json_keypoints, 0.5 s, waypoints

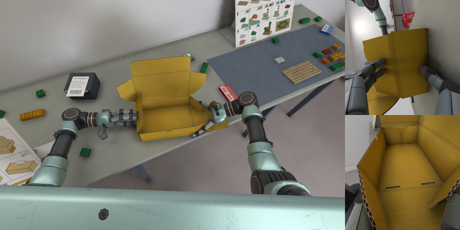R 476 -77 17, -9 86 -50, 99 11 1, 126, tips 0 -67 149, 12 98 133, -12 101 129. L 448 169 64, 11 -99 -13, 15 14 -98, 77, tips 0 48 146, 12 -47 147, -12 -47 146. Base. Head 2 60. Camera 120 3 682, 50 2 -87, 3 -100 0
{"right": {"points": [486.6, -180.7, 76.7, 403.6, -85.2, 15.6, 548.9, -69.6, 17.4], "thumb": [0.0, -66.9, 149.3], "index": [11.5, 97.6, 133.2], "middle": [-11.5, 101.3, 129.2]}, "left": {"points": [435.7, 286.9, 79.1, 456.0, 175.5, 16.5, 441.0, 161.7, 111.5], "thumb": [0.0, 47.5, 145.5], "index": [11.5, -46.7, 146.9], "middle": [-11.5, -46.7, 146.5]}, "base": [0.0, 0.0, 0.000], "head": [0.034, 1.047]}

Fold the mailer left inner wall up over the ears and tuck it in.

{"right": {"points": [486.5, -179.5, 75.8, 403.3, -84.2, 14.8, 548.5, -68.3, 16.5], "thumb": [0.0, -59.9, 151.8], "index": [13.5, 83.2, 142.6], "middle": [-11.5, 101.9, 128.7]}, "left": {"points": [432.7, 275.2, 120.0, 463.0, 181.2, 45.9, 458.2, 156.5, 98.0], "thumb": [0.0, 29.2, 129.0], "index": [11.5, -24.5, 130.3], "middle": [-11.5, -24.4, 130.5]}, "base": [0.1, 0.0, 0.000]}
